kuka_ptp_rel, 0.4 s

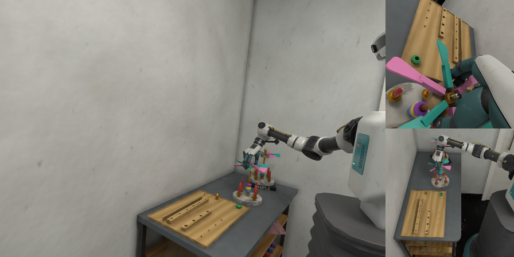R joints 27 65 63 94 -95 -76, 398 -582 197, 2 2 -100, 54 84 3, 54, tips 16 11 124, 24 80 125, 6 80 126, -10 43 56, -22 42 51. Torso joints 457. Base. Camera 319 748 545, 32 -94 -12, -94 -34 9

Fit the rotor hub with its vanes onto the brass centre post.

PTP_REL {A1 -0.10, A2 0.06, A3 0.10, A4 0.10, A5 0.06, A6 0.05}
GRIP(80.0)
SET_thumb({thumb_x 0.2, thumb_y -12.1, thumb_z 0.0})
SET_index({index_x 0.1, index_y 13.0, index_z 0.1})
SET_middle({middle_x 0.1, middle_y 12.9, middle_z 0.1})
SET_ring({ring_x 0.3, ring_y -0.4, ring_z 3.8})
SET_little({little_x -0.7, little_y -0.2, little_z 2.3})
